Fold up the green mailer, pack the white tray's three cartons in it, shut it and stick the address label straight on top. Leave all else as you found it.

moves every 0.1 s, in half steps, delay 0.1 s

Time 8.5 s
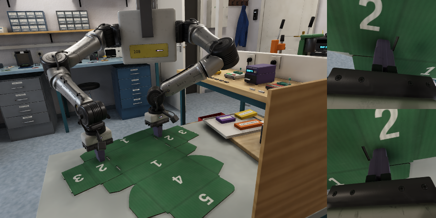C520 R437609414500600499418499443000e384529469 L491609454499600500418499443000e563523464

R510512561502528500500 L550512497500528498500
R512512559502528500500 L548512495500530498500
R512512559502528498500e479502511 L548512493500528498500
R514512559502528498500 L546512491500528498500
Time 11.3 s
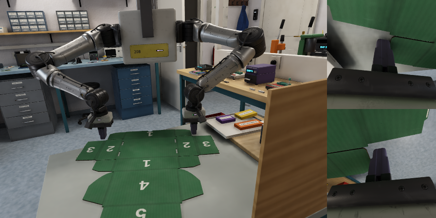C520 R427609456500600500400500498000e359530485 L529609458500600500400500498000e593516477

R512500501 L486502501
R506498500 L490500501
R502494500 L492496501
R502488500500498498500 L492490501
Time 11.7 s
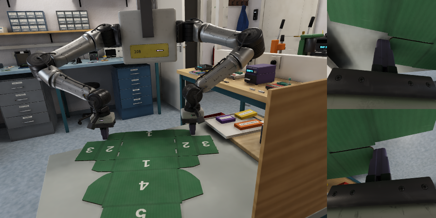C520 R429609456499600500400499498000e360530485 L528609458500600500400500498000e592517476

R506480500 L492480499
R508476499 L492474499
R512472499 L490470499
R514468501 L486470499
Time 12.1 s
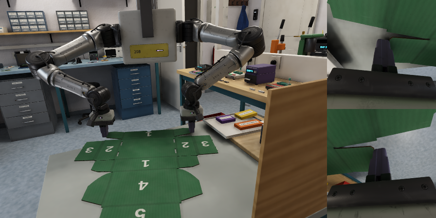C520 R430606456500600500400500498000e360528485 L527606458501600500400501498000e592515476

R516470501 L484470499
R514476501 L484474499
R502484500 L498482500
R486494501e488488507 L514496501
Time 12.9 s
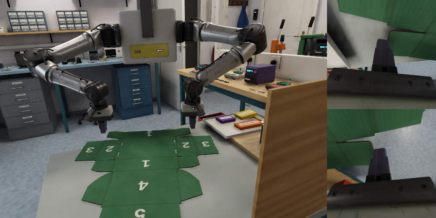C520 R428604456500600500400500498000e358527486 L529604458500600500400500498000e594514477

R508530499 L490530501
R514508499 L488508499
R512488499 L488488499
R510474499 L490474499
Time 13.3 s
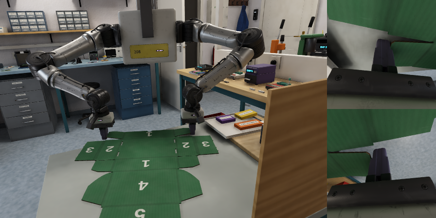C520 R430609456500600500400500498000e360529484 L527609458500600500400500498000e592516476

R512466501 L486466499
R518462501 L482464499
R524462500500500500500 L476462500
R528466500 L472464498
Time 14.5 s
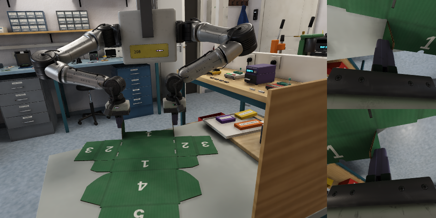C520 R450597456500600500400500498000e375529473 L506597458500600500400500498000e577514467

R536526502 L466526498
R532532502 L468532498
R524534500 L476534500
R516532501 L484530501e478516495
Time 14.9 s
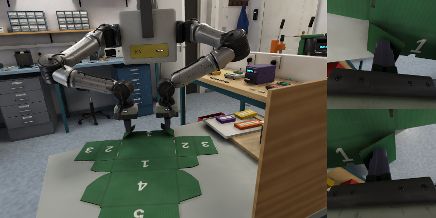C520 R458603457500600500400500498000e382534471 L499603458500600500400500498000e570519465

R508524501 L492524501
R502514500 L496514500
R500506500 L500508500
hold
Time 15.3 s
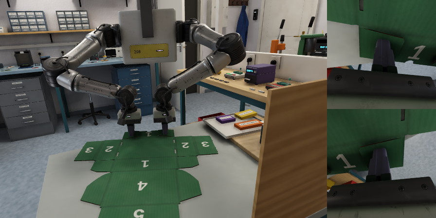C520 R459607457500600500400500498000e383536472 L497607458500600500400500498000e568520465

hold
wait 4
R496486498 L502486498
R492464497 L506464496
R483430491500502500500e478458495 L511430489
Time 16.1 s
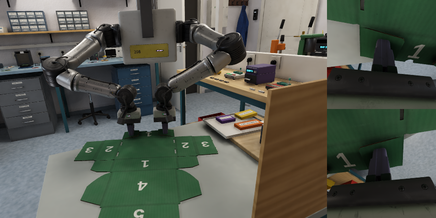C520 R459605457500600500400500498000e383535472 L497605458500600500400500498000e568520465

R475410482e470440494 L521408481498502500500
R461418460 L536418462
R448444441 L550444441
R435474422 L565474420502500500500
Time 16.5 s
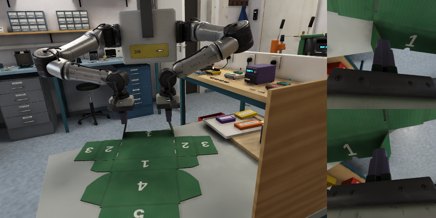C520 R451588449500600500400500499000e374523472 L505588449500600499400500499000e577507467

R428496404 L572496405e531486514
R433514396 L570516399
R441530396 L562530398
R451546397 L552546399
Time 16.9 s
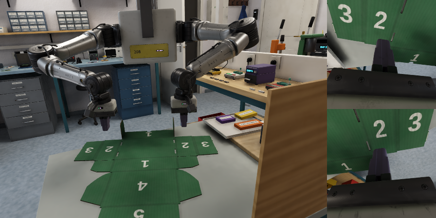C520 R436590427500600501400500499000e372522473 L519590428500600500400500499000e581508469

R459556398e543522481 L544556399
R464560402e555526478 L538560403
R468560414e559530480 L533558414
R480556443 L520554443
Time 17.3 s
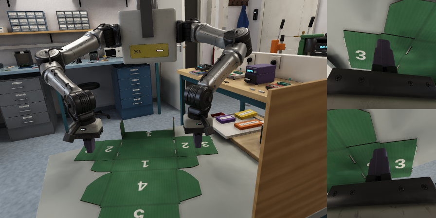C520 R428601407500600501400500499000e383527469 L528601408499600501400499499000e572518466

R492548472 L508550473
R501536492 L499536492
R504524498 L496524498
R510510499 L490510499
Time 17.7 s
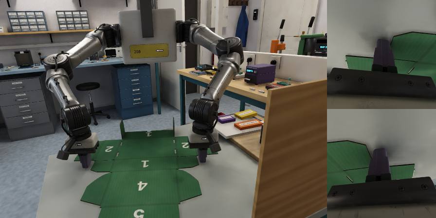C520 R427609403500600501400500499000e388532468 L529609404500600500400500499000e567524466

R514502499 L486504499
R514502499 L486502499
R508500501 L490500501
R506496502 L494496502
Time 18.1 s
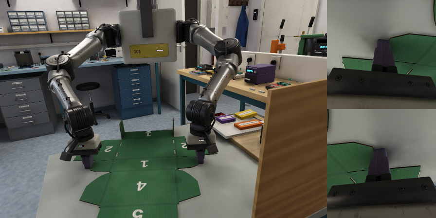C520 R429609403500600500400500499000e389532467 L527609404500600500400500499000e565525465

R506488502 L494488502
R506480500 L494480500
R508474499 L492474499e504478496
R512470499 L488470499
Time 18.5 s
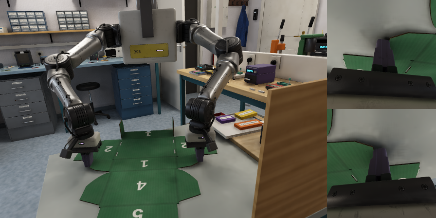C520 R429606403500600500400500499000e388530467 L527606404500600500400500499000e566522465

R514468501 L486468501
R518470501 L484470501
R516476501 L484476501
R502484502 L498484500
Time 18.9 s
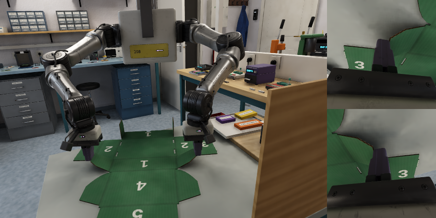C520 R432600403500600500400500499000e387527467 L525600404500600500400500499000e567518464

R486494501 L514494501
R476516500 L524516502
R478538499e500512504 L522538501
R488550503 L512550501
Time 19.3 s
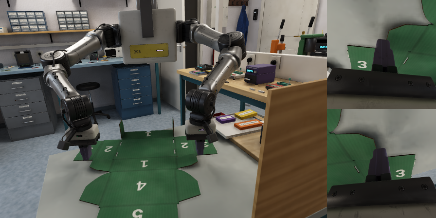C520 R428603403500600500400500499000e386529467 L528603404500600500400500499000e569520465

R500546502 L500548500
R510530499 L492528499
R514508499 L488508499
R512488497 L488488499
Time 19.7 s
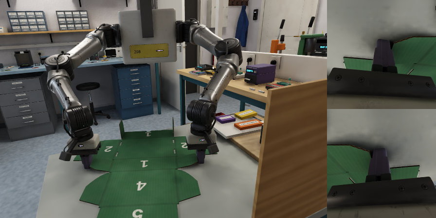C520 R429609403500600500400500499000e389532467 L528609404500600500400500499000e566525465

R510474499 L490474501e502478494
R514466501 L486464501
R518462501 L482462499
R524462500 L478464499
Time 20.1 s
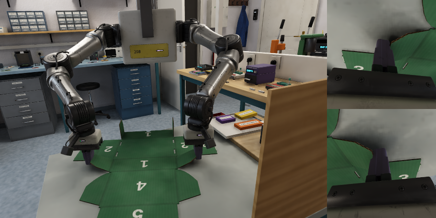C520 R431603403500600500400500499000e388529467 L525603404500600500400500499000e566520464

R528464500 L472464500
R536472500 L464470500
R542480499 L458480499
R550490501e529492488 L452492501
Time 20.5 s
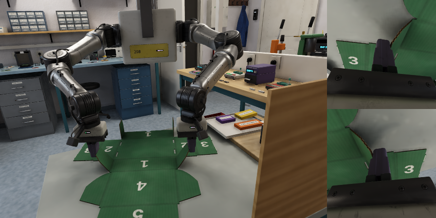C520 R439597403500600500400500499000e391526465 L518597404500600500400500499000e564517463

R552500503 L450500501
R548504501 L452504501
R544508501 L454508501e459502493
R540514501 L458514501
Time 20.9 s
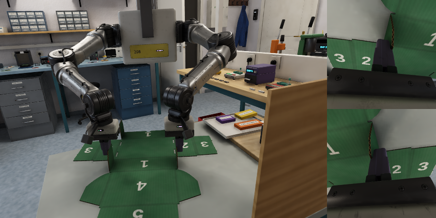C520 R449597403500600500400500499000e398526463 L507597404500600500400500498000e556518461

R540522501 L458522501
R534528502 L462528502
R532530502 L468530500
R524532500 L476532500
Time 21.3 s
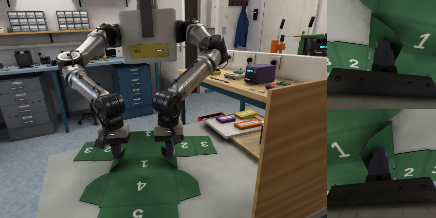C520 R457602403500600500400500499000e406530462 L499602404500600500400500499000e547522461

R516532501 L484532499
R508524499 L492524501
R504514500 L498514500
R502506500 L500506500
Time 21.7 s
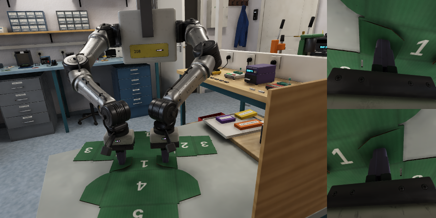C520 R459607403500600500400500499000e410533463 L497607404500600500400500499000e543526462

hold
hold
R496484502500500500540 L502486502500500500540
R492460504 L506462502500500500540
R487426509e453454493 L510428501500502500540e537446490
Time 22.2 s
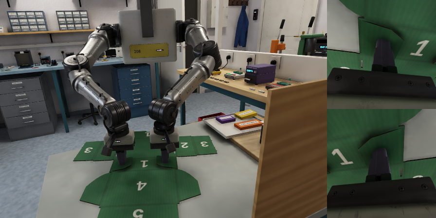C520 R459605404500600500400500499000e408531462 L497605404500600500400500499000e546524461

R485406517500494500500e441442494 L512408503500506500540e544432491
R490418537500478500500 L506422506500520500540
R502450562500462500500 L497452508500534500540
R513480585502450500500 L489482515502548500540
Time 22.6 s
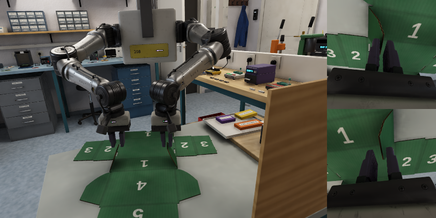C520 R457588409500600499401500488029e395521462 L499589405500600499400500509020e552513460

R520496593502442500500 L483500513502558500540
R522502595500438500500e472494508 L481508509500562500540
R522504595500438500500e480492505 L481508509500560500540
R526510597502438500500 L481508511500560500533
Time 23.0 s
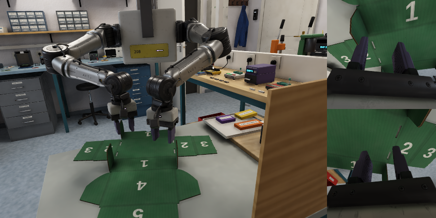C520 R461587429500600499415500448040e389520464 L495589407500600500413500549056e551514460

R536518598502438500500 L481508511500562500500e488500499
R546528597500440500500 L481508511500560500500e488500499
R552536599500440500500 L481508509498560500500e486504497
R555542601502440500500 L481522511500562500500e482514499
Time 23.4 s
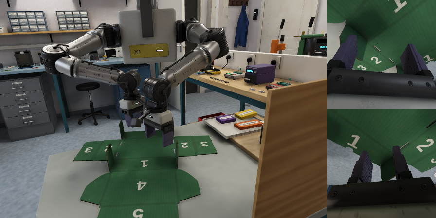C520 R469591450500600499446500416040e393524463 L491590410500600500443500582084e548514459

R556544599502440500500 L481538513500560498500
R554546595500442500500 L479558515500558500500
R548544587500446500500 L481570515500554500500
R534544560500462500500 L487568511500540500500
